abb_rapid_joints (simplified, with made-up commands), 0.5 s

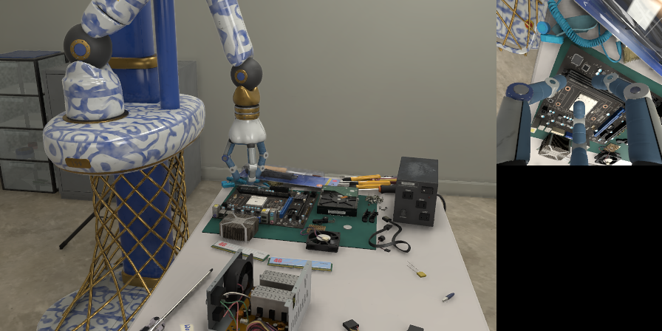R joints -99 40 -7 121 13 20 -4, 38 382 51, 0 0 -100, 8 100 0, 39, tips 0 -28 147, 24 14 146, -24 14 146. Torso joints 468. Camera 1198 653 497, -92 -21 -33, -22 98 -1
MoveAbsJ [-98.8,40.0,-6.5,121.1,13.5,19.7,-4.2], v10, fine, tool0;
g_MoveTo 39.3;
Set_thumb [0.0,-27.9,147.1];
Set_index [24.0,13.6,146.4];
Set_middle [-23.8,13.6,146.4];
Set_torso [468.2];

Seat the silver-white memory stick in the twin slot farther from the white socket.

MoveAbsJ [-90.0,35.0,-6.8,123.0,18.7,18.1,-2.0], v150, fine, tool0;
Set_thumb [0.0,-28.3,146.7];
Set_index [24.3,13.7,146.5];
Set_middle [-24.2,13.7,146.5];
